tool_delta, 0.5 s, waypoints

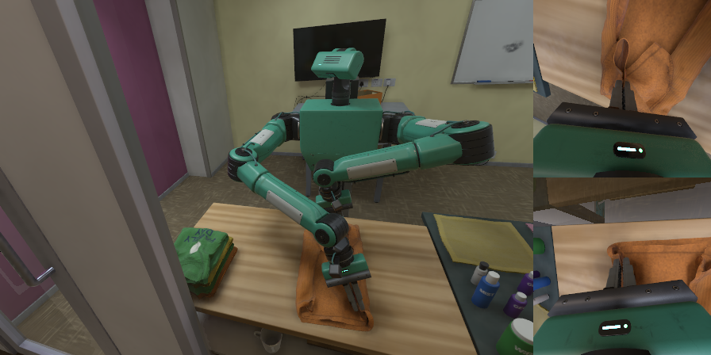R 193 615 413, 29 86 -42, -94 33 4, 5. L 216 574 685, 29 96 -5, -94 29 18, 3. Base. Camera 1458, -3 48 88, 100 7 0

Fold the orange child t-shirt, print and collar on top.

R497518501514499500502 L500553508512500500497 B500500500
